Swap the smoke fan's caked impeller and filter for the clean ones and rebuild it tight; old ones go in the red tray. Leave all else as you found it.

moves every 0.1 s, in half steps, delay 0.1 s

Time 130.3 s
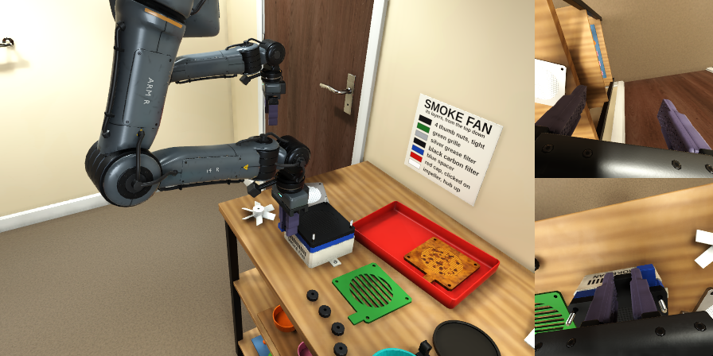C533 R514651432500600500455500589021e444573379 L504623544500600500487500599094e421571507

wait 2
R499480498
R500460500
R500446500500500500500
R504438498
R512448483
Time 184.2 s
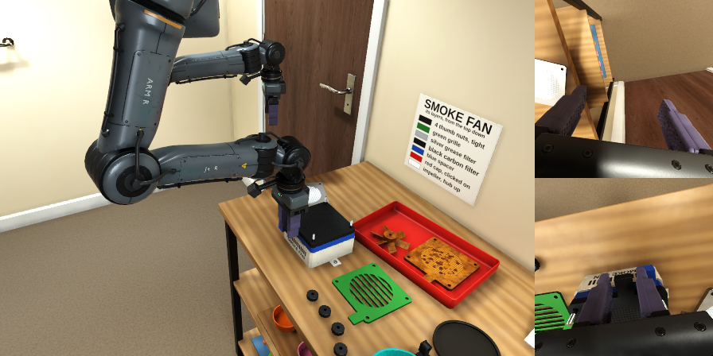C533 R514651432500600500455500589033e443573381 L504623544500600500487500599094e421572507

R503450505500496500500
R509454514500490500500
R522472541500468500500
R533490566500444500500
R543498586500432500500
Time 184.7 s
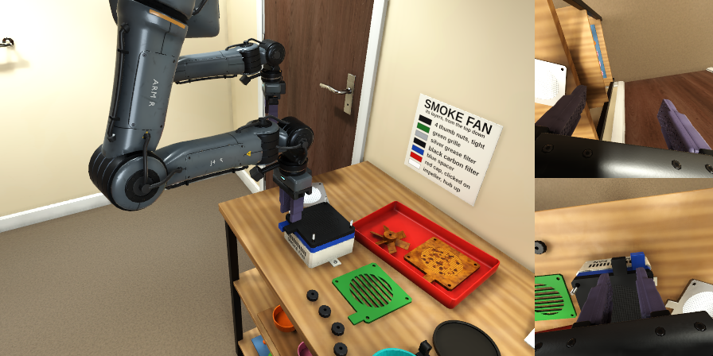C533 R517640436500600500444500583033e449574378 L504623544500600500487500599094e421572507

R545502591500430500500
R548516592500430500500
R547532590500430500500
R543556586500432500500
R538572575500438500500
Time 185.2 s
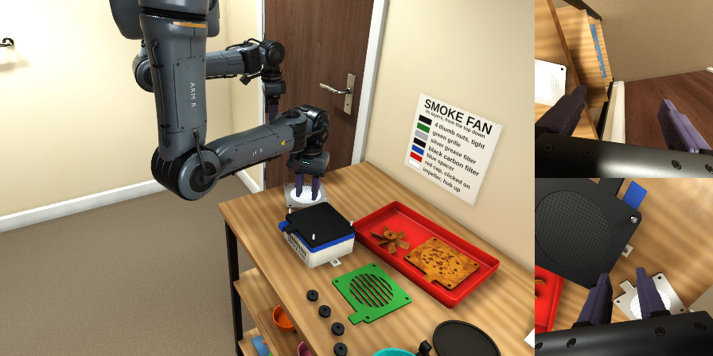C533 R528642458500600500407500537033e468580394 L504623544500600500487500599094e421572507

R523566549503458501500
R510550522503480501500
R501528506
R501510502
R500502500500500500500
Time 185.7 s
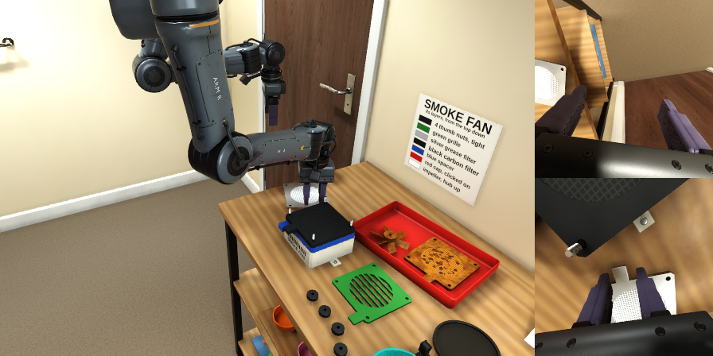C533 R535658472500600500400500497033e480580404 L504623544500600500487500599094e421572507

R499500498
R502500499
R504512500500496500500
R510524502500494500500
R508532503502496499500
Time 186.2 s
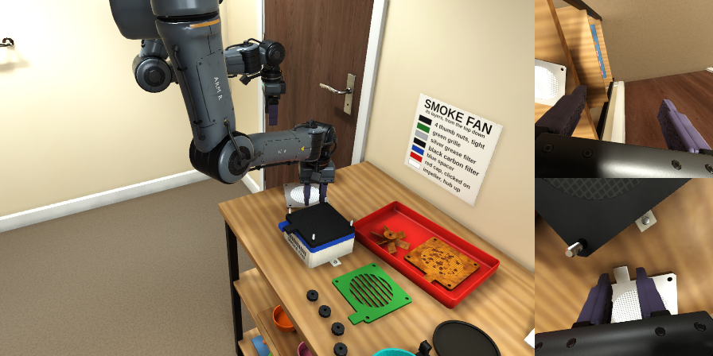C533 R535659472500600500400500495033e481580405 L504623544500600500487500599094e421572507

R504536503
R498530501
R500516500
R502506499
hold
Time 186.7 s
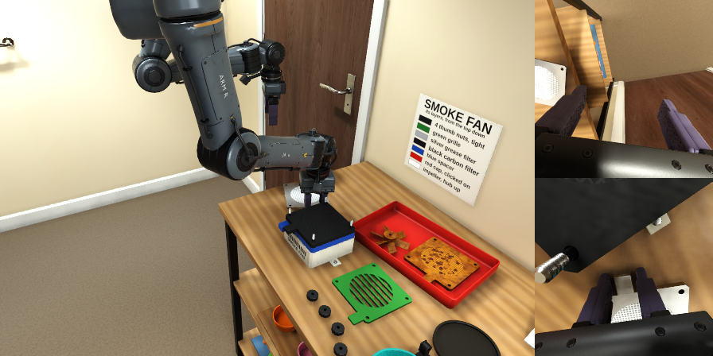C533 R536667473500600500400500494033e484579407 L504623544500600500487500599094e421572507

hold
R500500500500500500467
hold
hold
hold
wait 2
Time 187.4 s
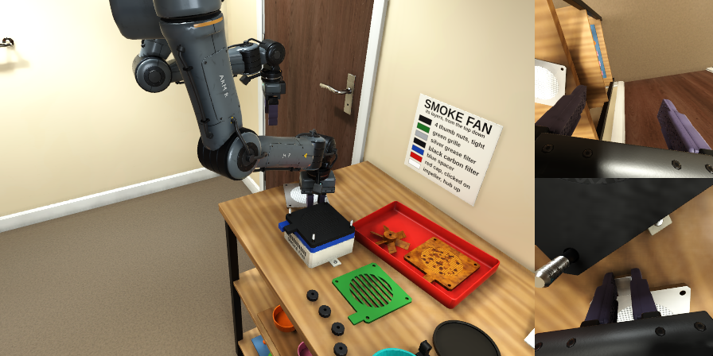C533 R536667473500600500400500494021e484579407 L504623544500600500487500599094e421572507

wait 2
R500476500
R500448500
R499428498
R497416493498504501500
R487412468498522501500
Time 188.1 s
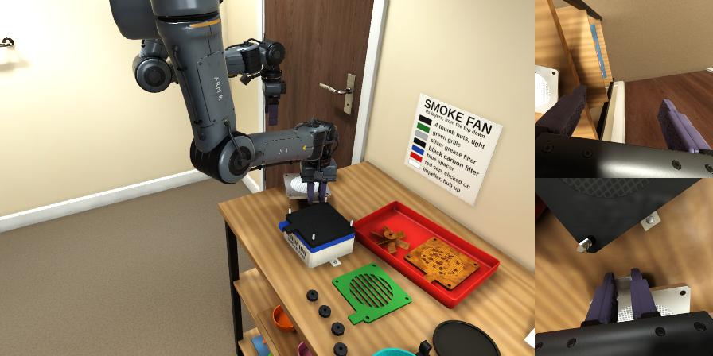C533 R536655472500600500400500494021e481580404 L504623544500600500487500599094e421572507

R476420440500544500500
R466446414500558500500
R463472403498566501500
R460490397498570501500
R458500398500570500500
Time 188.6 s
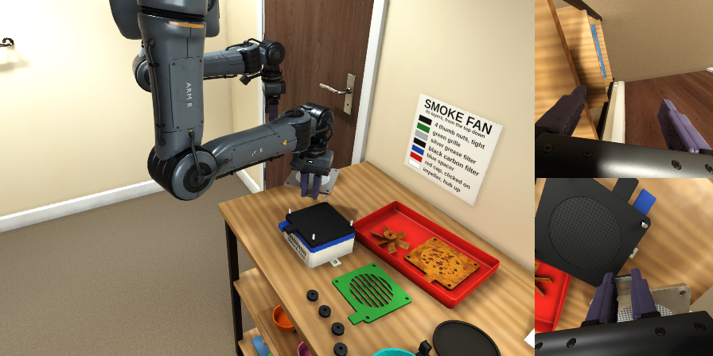C533 R529639452500600500409500541021e464580392 L504623544500600500487500599094e421572507

R458502398500570500500
R463500403500566500500
R471500421500556500500
R478502444500544500500
R488500470499524498500
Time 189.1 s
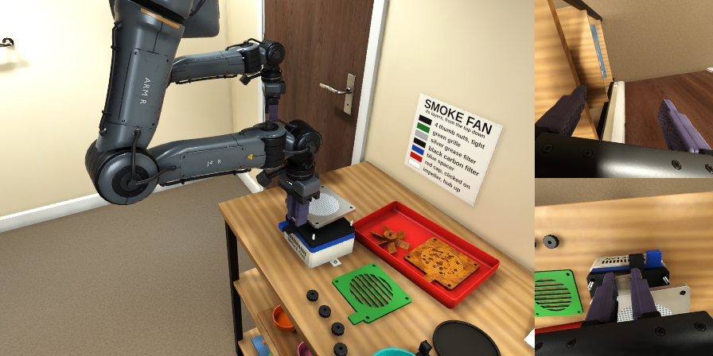C533 R519640427500600500448500586021e443573381 L504623544500600500487500599094e421572507

hold
R502500499498500501500
hold
hold
R498508501
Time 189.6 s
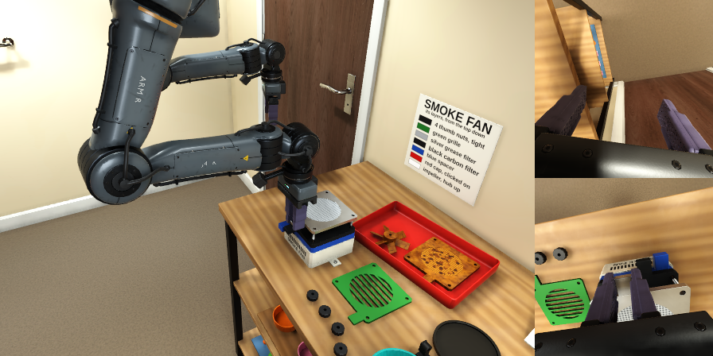C533 R518640425500600499454501589021e441572379 L504623544500600500487500599094e421572507

R499514503502500499500
R501514502
R500512500
hold
hold
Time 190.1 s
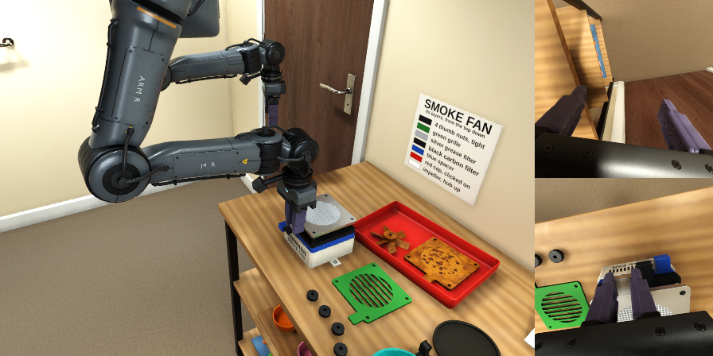C533 R518643425500600500454500589021e440572381 L504623544500600500487500599094e421572507

hold
R500514500
R500528500
R501524502
R501514502500500500512
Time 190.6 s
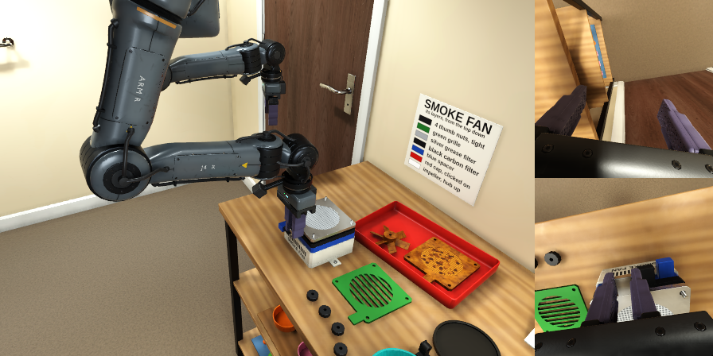C533 R518647425500600500454500589021e440572382 L504623544500600500487500599094e421572507

R500506500
hold
hold
hold
hold
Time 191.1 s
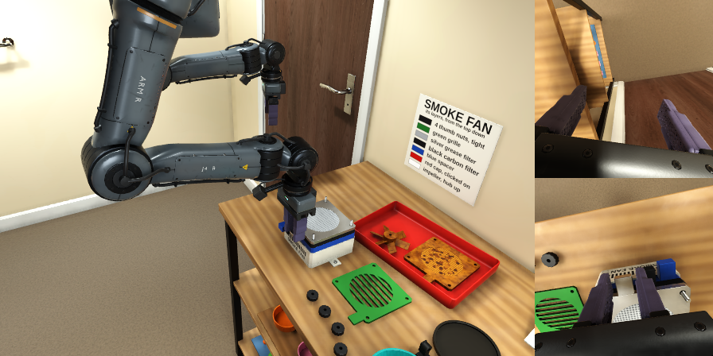C533 R518648425500600500454500589033e441573383 L504623544500600500487500599094e421572507

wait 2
R500482500
R501464497
R508468485
R520480468
R537488447
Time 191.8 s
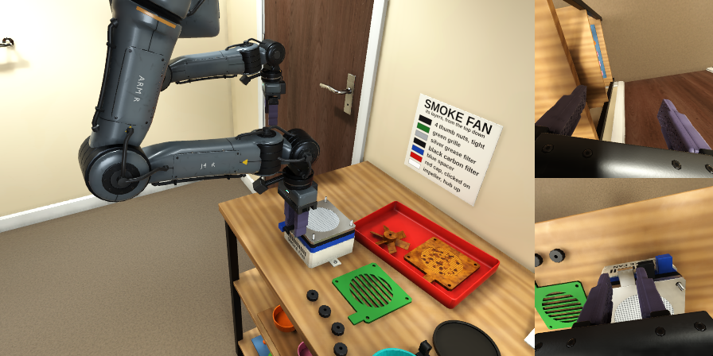C533 R519642424500600500454500589033e440572382 L504623544500600500487500599094e421572507

R551496425
R556500414
R556502414
R556512414
R557528411
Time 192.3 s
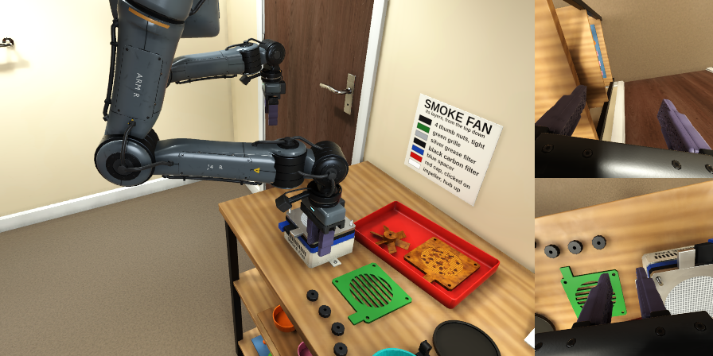C533 R531641404500600501454499589033e442575397 L504623544500600500487500599094e421572507

R557552411
R555570416
R544566435e564512496
R531550454e546506494
R516526477e523502493
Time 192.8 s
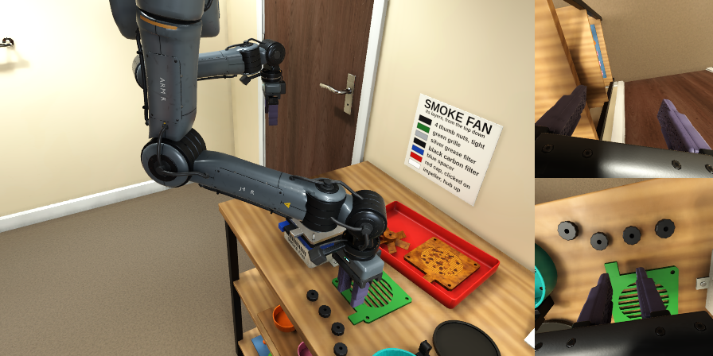C533 R546655382500600501454499589033e460580402 L504623544500600500487500599094e421572507

hold
hold
hold
R499512498
R497524499500502500500
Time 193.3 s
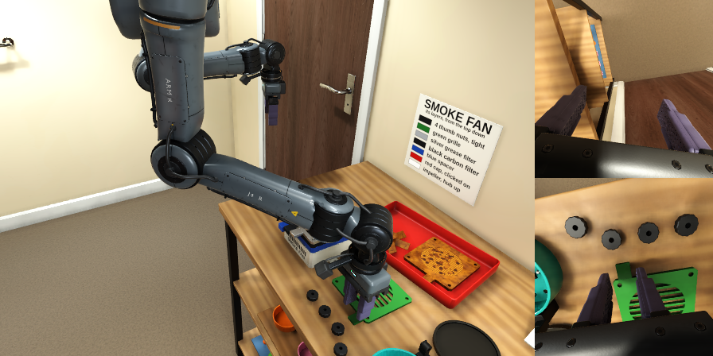C533 R548658379500600500454500589033e463580402 L504623544500600500487500599094e421571507

R497532499
R500536500
R502528499
R502516499
hold
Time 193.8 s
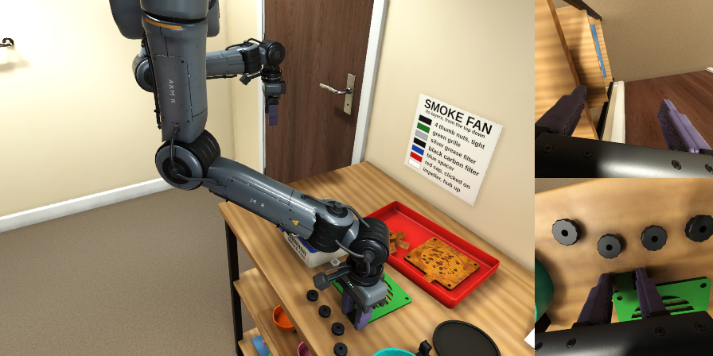C533 R548666379500600500455500589033e466580401 L504623544500600500487500599094e421571507

R498502501
hold
hold
R500500500500500500467
hold
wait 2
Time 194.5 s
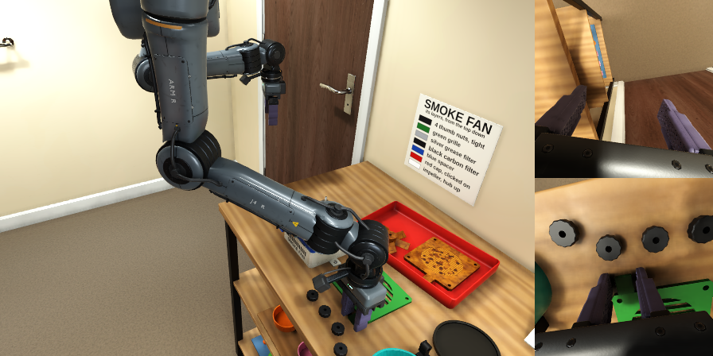C533 R547667379500600500455500589033e466580401 L504623544500600500487500599094e421571507

hold
hold
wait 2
R500476500
R500448500
R499428503
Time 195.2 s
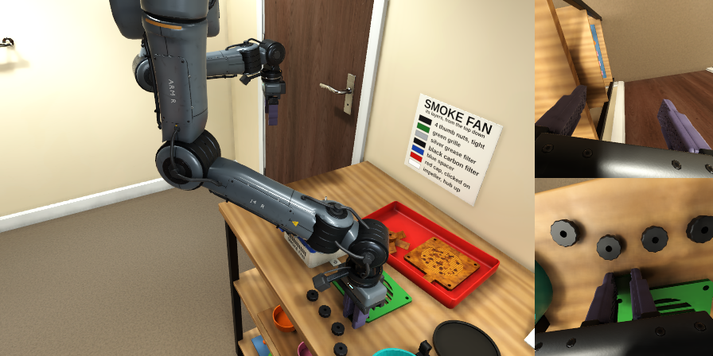C533 R547665379500600500455500589021e465580401 L504623544500600500487500599094e421571507

R495416509500500500500
R481412529
R464420555
R448446578
R440472588
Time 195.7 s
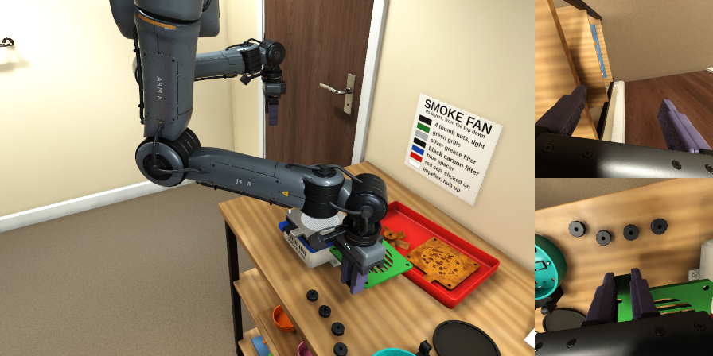C533 R543643385500600500455500589021e455578402 L504623544500600500487500599094e421571507

R440490593
R440498593
R442500592502498499500
R446502583
R461502558
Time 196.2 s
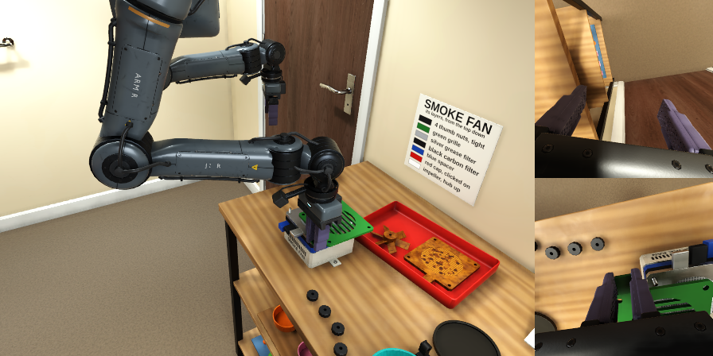C533 R527639410501600499455501589021e439573391 L504623544500600500487500599094e421571507

R480500532
R493500514
hold
hold
hold
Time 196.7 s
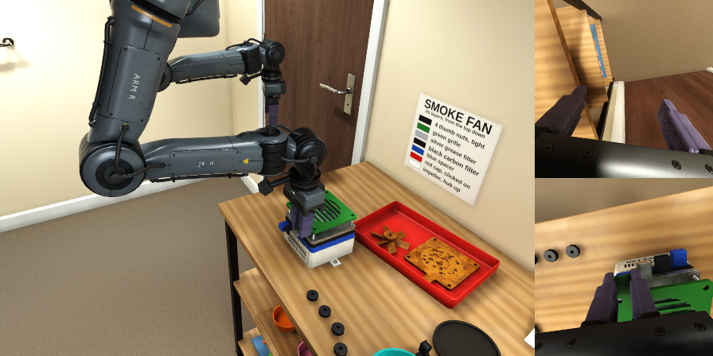C533 R521640419500600500455500589021e438572384 L504623544500600500487500599094e421571507

R500508500
R500514500
R500514500
R500512500
hold
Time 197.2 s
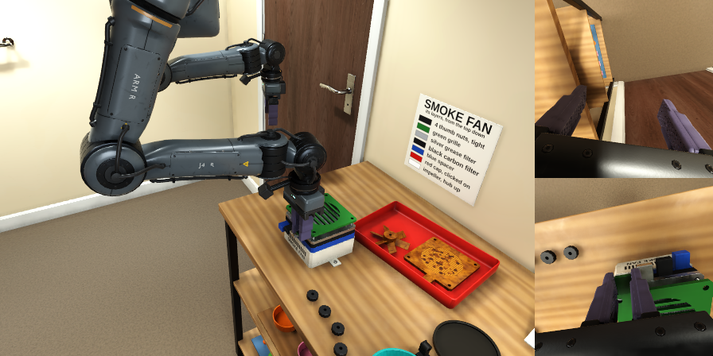C533 R521642418500600500454500589021e438572385 L504623544500600500487500599094e421571507

hold
hold
R500506500
R500512500
R500514500
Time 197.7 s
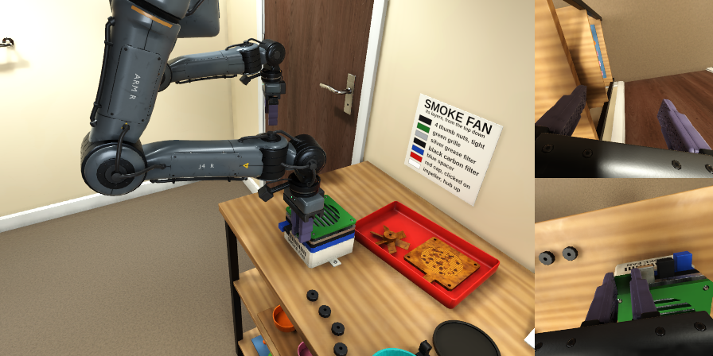C533 R521643418500600500454500589021e438572385 L504623544500600500487500599094e421571507

R500512500500500500512
R500506500
hold
hold
hold
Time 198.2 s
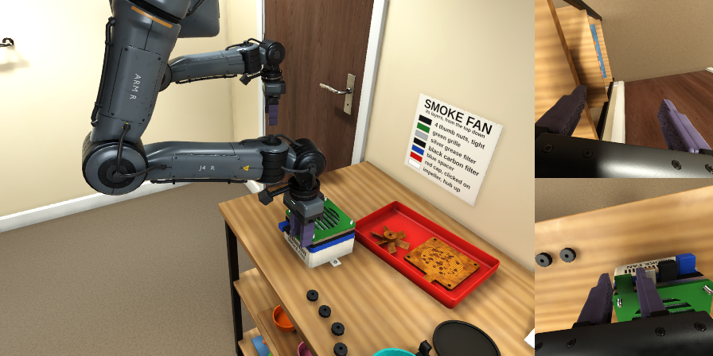C533 R521646418500600500454500589033e438572386 L504623544500600500487500599094e421571507

hold
R500486500
R503474496500498500503
R507482477500492500500
R514494454500484500500
R520498426500472500500
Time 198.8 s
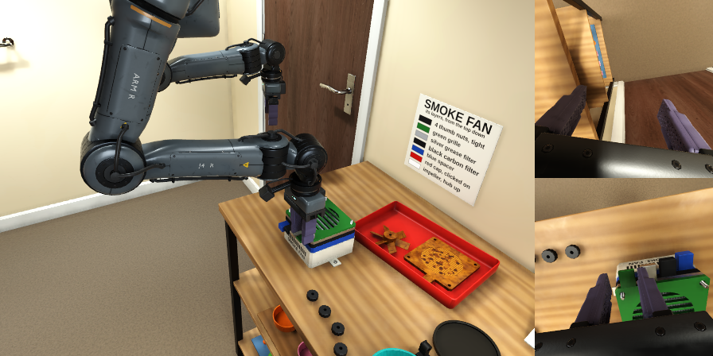C533 R522642416501600500452500588036e437572387 L504623544500600500487500599094e421571507

R527500403498464501500
R531500392498462501500
R531500392500462500500
R531502392500462500500
R530508391498462501500
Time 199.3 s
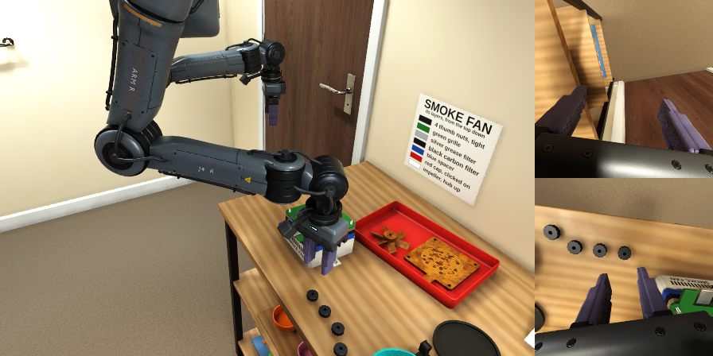C533 R528642394500600500430500571036e441574405 L504623544500600500487500599094e421571507

R530532391497462499500
R530556395497464499500
R525562417498470501500
R518550440500478500500
R509528472499488498500e516504482
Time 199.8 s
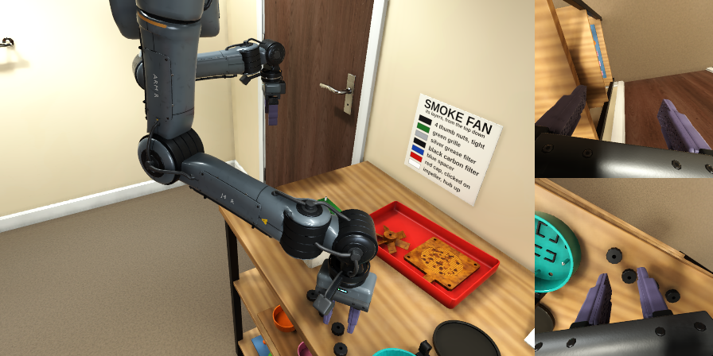C533 R537653364500600500408500540036e458579402 L504623544500600500487500599094e421571507

hold
hold
R499500498
R499502498
R499516503
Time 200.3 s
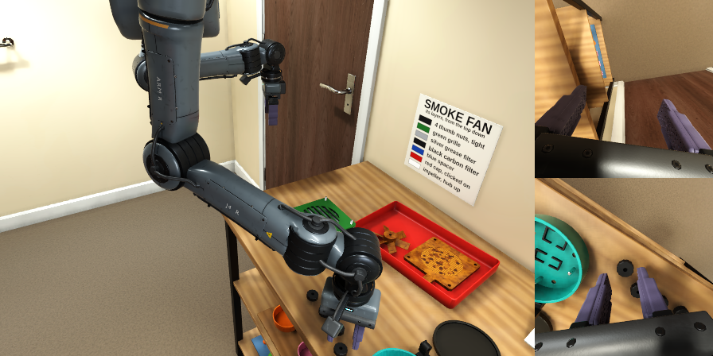C533 R538656360500600500406500535036e460580400 L504623544500600500487500599094e421572507

R500532504
R499542503
R498542501
R500530500
R501516502
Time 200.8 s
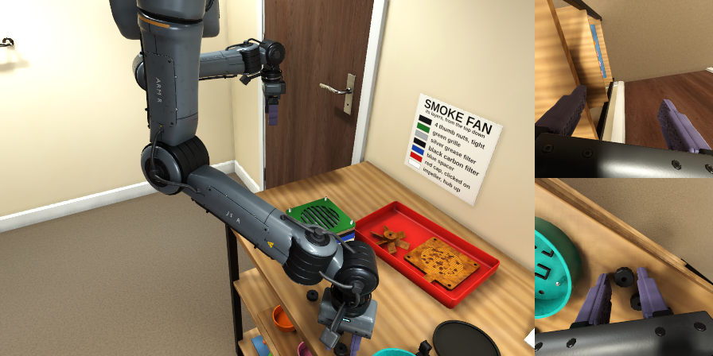C533 R537665360500600500406500535036e461580396 L504623544500600500487500599094e421572507

hold
hold
hold
R500500500500500500464
hold
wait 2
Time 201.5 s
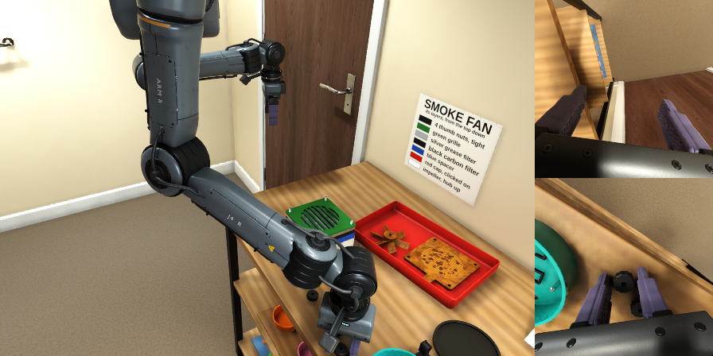C533 R537667361500600500406500535036e461580395 L504623544500600500487500599094e421572507

hold
hold
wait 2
R499476503500478500500
R496452511500454500500
R490434536500434500500
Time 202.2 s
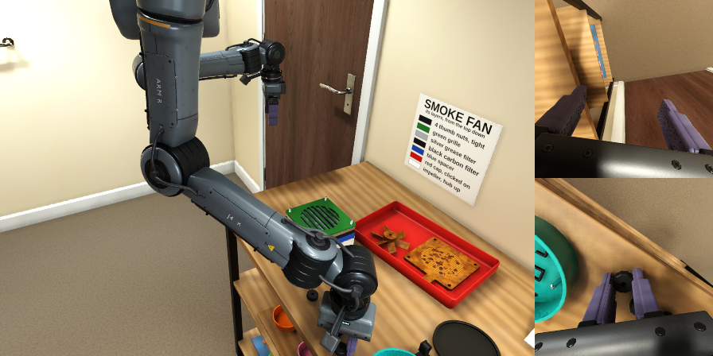C533 R538665361500600500404501529025e460580395 L504623544500600500487500599094e421572507

R483420566501422502500
R476416589501416502500
R474422599501414502500
R474444603501412502500
R475470605501414502500
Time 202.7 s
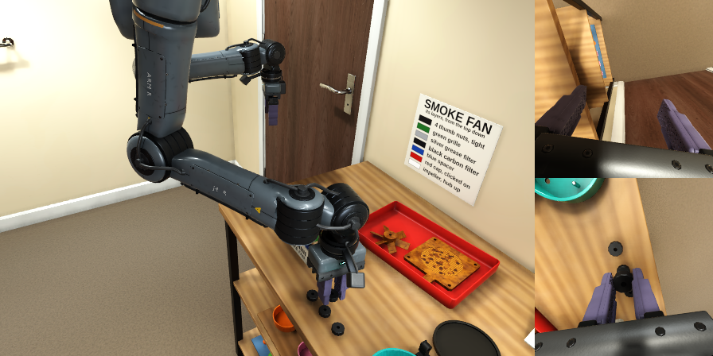C533 R532644379500600499409500458025e452578405 L504623544500600500487500599094e421572507

R475488605501414502500
R473498606503412501500
R473502606503412501500e480496452
R473502606502414499500e494498445
R473502606503414501500e513506456
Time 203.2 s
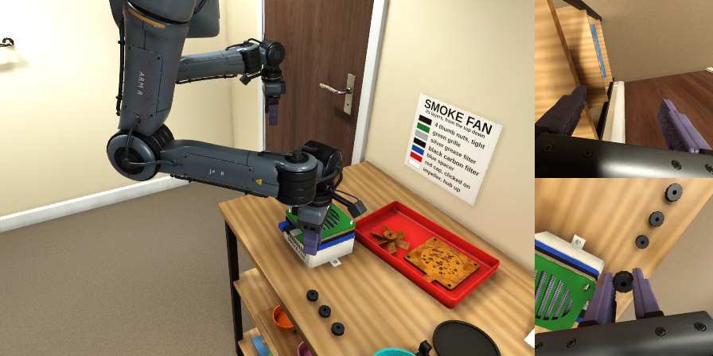C533 R525639407500600499470499405025e444576400 L504623544500600500487500599094e421572507

R474504608501414502500e528508476
R474502608501414502500e536510483
R475502601501416502500e536510492
R478502584501428502500e530508499
R482502560501446502500
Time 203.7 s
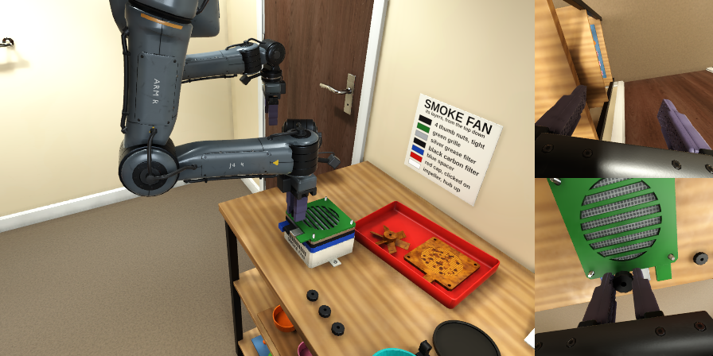C533 R519639433500600499542499409025e451577392 L504623544500600500487500599094e421571507

R490500531502470499500
hold
hold
hold
R500506500500488500500
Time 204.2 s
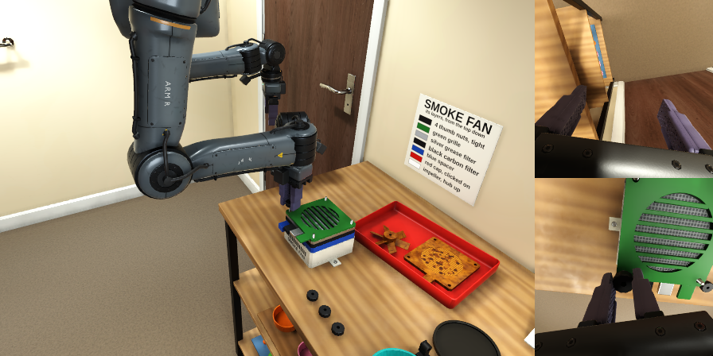C533 R516640444501600500570500429025e455578392 L504623544500600500487500599094e421572507

R502512499498474501500e511502490
R502512499500450500500e514502491
R500510500501434502500e516502492
R501506497500454500500e511500495
hold
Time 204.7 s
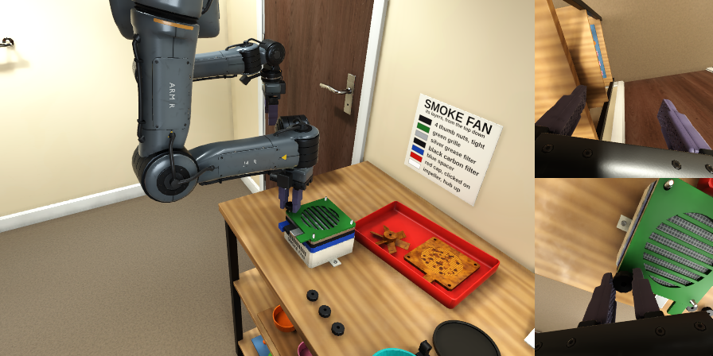C533 R516642444500600500590500457025e458579390 L504623544500600500487500599094e421572507

hold
R500500500
hold
R500500500500508500500
R500504500500550500500
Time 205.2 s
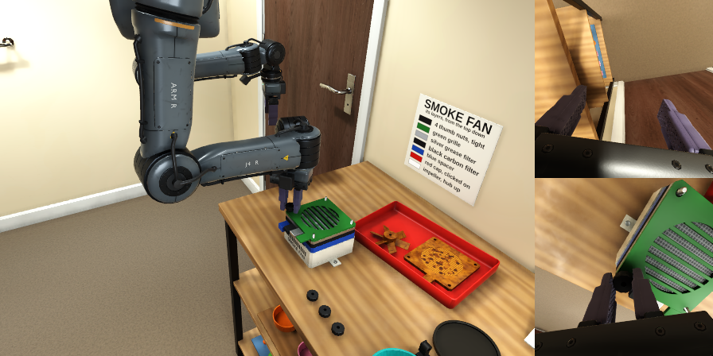C533 R516642444500600500593500463025e459579389 L504623544500600500487500599094e421572507

R498506501500594500500
R499504503500612500500
R499502503500616500500
R499502503500616500500
R501502502500616500500
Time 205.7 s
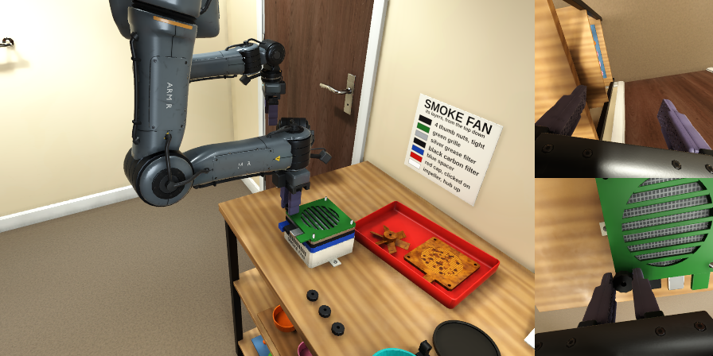C533 R516643444500600500538500407025e456578385 L504623544500600500487500599094e421572507

R501502502500616500500
R501502502500618500500
R501502502500618500500
R501502502500616500500
R501502502500616500500
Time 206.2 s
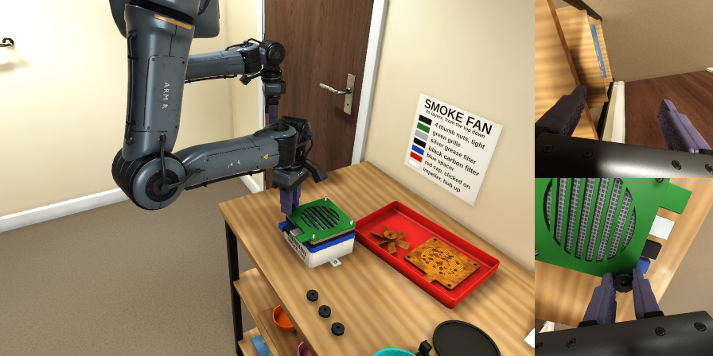C533 R516643444500600500434500425025e453577381 L504623544500600500487500599094e421572507

R501502502500616500500
R503502501500616500500
R503502501500618500500
R503502501500618500500
R503502501500618500500
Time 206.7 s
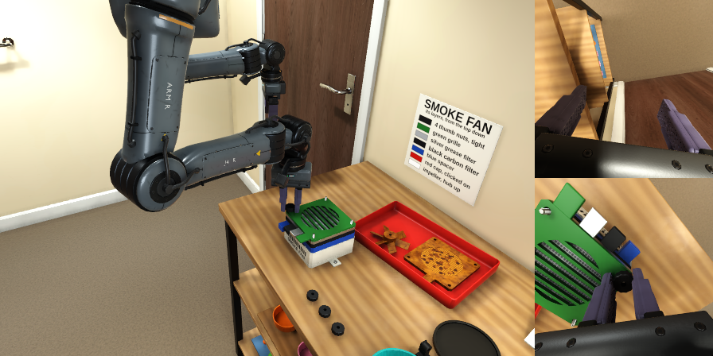C533 R516643445500600500403500525025e454576380 L504623544500600500487500599094e421572507

R503502501500616500500
R502502499500616500500
R502502499500618500500e515504517
R502502499500618500500
R502502499500616500500
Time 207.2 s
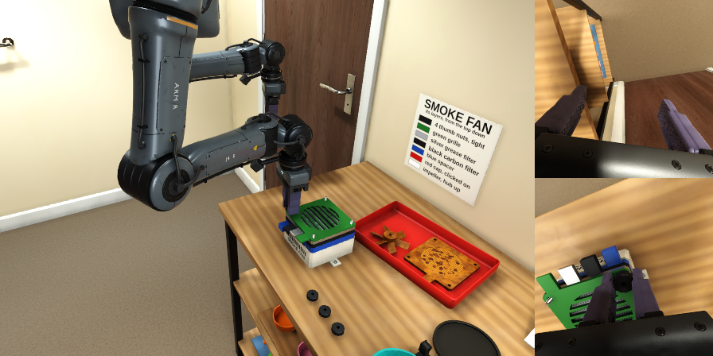C533 R516643444500600500468500595025e457577381 L504623544500600500487500599094e421572507

R502502499500616500500
R499502498500616500500
R499502498500616500500
R499502498500616500500e502502510
R499502498499618498500e496500500
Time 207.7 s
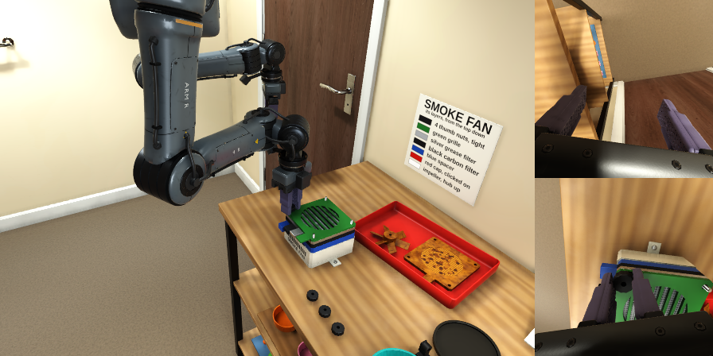C533 R516643444500600500578500563025e461579387 L504623545500600500487500599094e421571507

R499502498499618498500e496500500
R497502499499616498500e497500499
R497502499499616498500e496500497
R497502499500616500510e499500498
R498502501500616500508e501502497
